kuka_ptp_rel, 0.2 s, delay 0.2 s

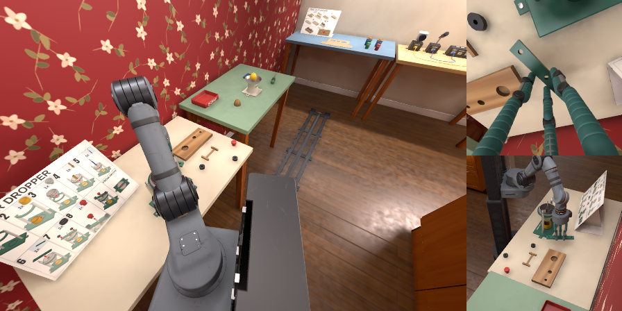R joints 57 -2 34 107 -11 42 -63, 371 -445 69, 4 -6 -100, 5 100 -6, 38. Torso joints 683. Base. Camera -49 90 755, 9 -66 -74, -99 -14 0

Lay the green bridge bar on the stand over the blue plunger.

PTP_REL {A1 1.16, A2 -1.82, A3 -8.78, A4 7.30, A5 2.12, A6 -4.53, A7 -4.59}
GRIP(29.8)
